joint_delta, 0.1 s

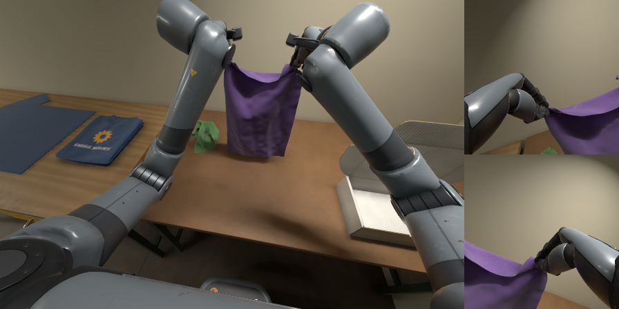R joints 53 37 -29 113 19 -82 61, 664 -91 433, 49 21 -84, 87 -12 48, 0, tips 15 43 124, 24 49 124, 6 51 125, -13 48 121. L joints 49 15 -13 111 5 -90 39, 661 108 438, 48 -20 -85, -88 -11 -47, 0, tips 17 -37 125, 24 -52 125, 6 -51 126, -13 -47 121. Torso joints 712. Base. Head 9 49. Camera 127 12 624, 65 10 -75, 15 -99 0

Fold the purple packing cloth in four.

R504491484466495523490500t506529486i499483492m500490494r500500500 L518506505466510510490501t503467485i499518492m500511494r500500500
